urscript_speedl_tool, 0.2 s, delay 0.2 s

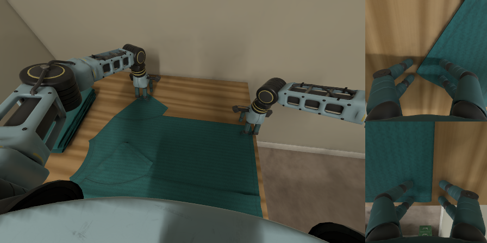R 282 557 322, 0 100 0, 14 0 99, 49, tips 19 -33 131, 19 33 131, -19 33 131, -19 -33 131. L -189 557 513, 0 100 -1, -14 -1 -99, 49, tips 19 33 131, 19 -33 131, -19 -33 131, -19 32 131. Base. Head 8 58. Camera 1373, 0 85 53, 100 0 0

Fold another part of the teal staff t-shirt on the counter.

speedl(in_tool([-0.001, -0.010, -0.003, 0.00, 0.00, 0.00]), a=5) # right
rq_move(182) # right
set_thumb([0.000, 0.050, -0.009]) # right
set_index([0.000, -0.075, -0.018]) # right
set_middle([0.000, -0.070, -0.014]) # right
set_ring([0.000, 0.075, -0.015]) # right
speedl(in_tool([0.000, 0.011, 0.001, 0.00, 0.00, 0.00]), a=5) # left
rq_move(182) # left
set_thumb([0.000, -0.046, -0.006]) # left
set_index([0.000, 0.071, -0.013]) # left
set_middle([0.000, 0.072, -0.013]) # left
set_ring([0.000, -0.072, -0.013]) # left
set_base([0.000, 0.000, 0.00])
set_head([0.00, 0.00])
